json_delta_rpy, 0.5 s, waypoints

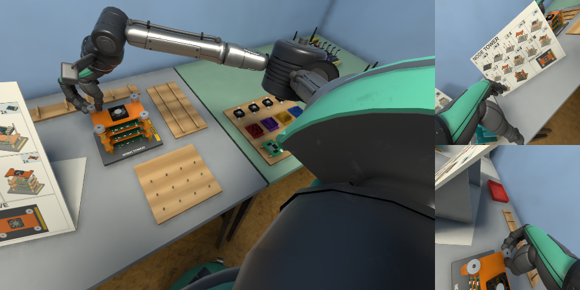R 578 -141 116, 2 1 -100, 85 52 2, 10, tips 6 35 123, 24 58 124, 5 62 124, -10 41 58, -22 40 52. L 383 371 214, 0 0 -100, -88 48 0, 96, tips 15 12 123, 21 -106 124, 4 -106 125, -13 -107 122, -28 -104 102. Base. Head -46 46. Camera 111 -58 483, 38 -50 -78, -71 -70 9

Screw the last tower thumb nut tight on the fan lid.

{"right": {"position": {"x": 2.6, "y": 2.4, "z": 0.6}, "rotation": {"roll": 0.0, "pitch": -0.2, "yaw": -22.6}, "grip": 0.00, "thumb": {"thumb_x": 18.0, "thumb_y": 16.9, "thumb_z": -5.2}, "index": {"index_x": -2.0, "index_y": -6.9, "index_z": -2.5}, "middle": {"middle_x": 0.0, "middle_y": -6.7, "middle_z": -2.7}, "ring": {"ring_x": -0.9, "ring_y": 2.6, "ring_z": -2.2}, "little": {"little_x": 0.0, "little_y": 0.8, "little_z": -1.5}}, "left": {"position": {"x": 0.5, "y": 0.5, "z": -0.5}}}
